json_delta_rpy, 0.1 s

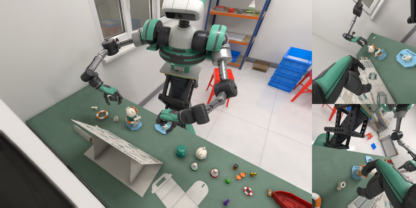R 451 -293 979, 21 14 -97, -54 84 0, 46, tips 14 16 124, 24 78 125, 6 78 125, -10 40 66, -21 39 59. L 555 82 1043, 20 -32 -92, 32 91 -25, 31, tips 15 -15 124, 15 -78 126, 6 -44 74, -10 -40 66, -22 -39 59. Base. Camera 983 248 1619, -66 -31 -68, -40 92 -2

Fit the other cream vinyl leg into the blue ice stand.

{"right": {"position": {"x": 0.3, "y": -2.7, "z": -21.3}, "rotation": {"roll": 0.1, "pitch": 0.1, "yaw": 1.0}, "grip": 0.49}}
